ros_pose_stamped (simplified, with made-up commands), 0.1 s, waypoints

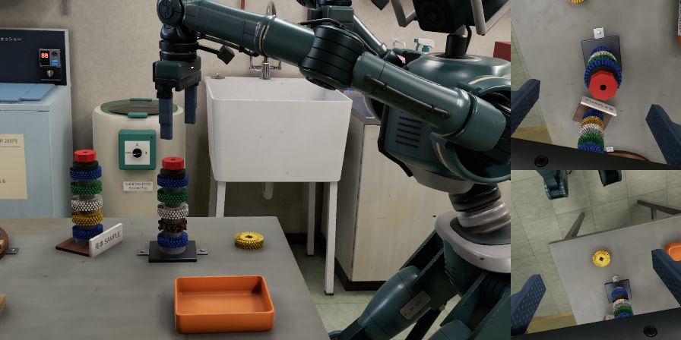R 286 33 353, 0 0 -100, 0 100 0, 110. L 565 47 253, 0 -3 -100, 38 93 -3, 110. Base. Camera 591 1238 520, -14 -95 -28, -99 13 4
right_pose: {position: {x: 0.2862, y: 0.0332, z: 0.3535}, orientation: {x: 0.000, y: 1.000, z: 0.000, w: 0.000}}
right_gripper: {position: 0.1100}
left_pose: {position: {x: 0.5649, y: 0.0472, z: 0.2528}, orientation: {x: 0.191, y: 0.981, z: -0.016, w: 0.001}}
left_gripper: {position: 0.1100}
base: {forward: 0.0000, left: 0.0000, turn_left: 0.000}

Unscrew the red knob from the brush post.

right_pose: {position: {x: 0.2862, y: 0.0329, z: 0.3535}, orientation: {x: 0.000, y: 1.000, z: 0.000, w: 0.000}}
left_pose: {position: {x: 0.5761, y: 0.0558, z: 0.2028}, orientation: {x: 0.192, y: 0.981, z: -0.020, w: 0.001}}
left_gripper: {position: 0.0715}
base: {forward: 0.0004, left: 0.0004, turn_left: 0.000}
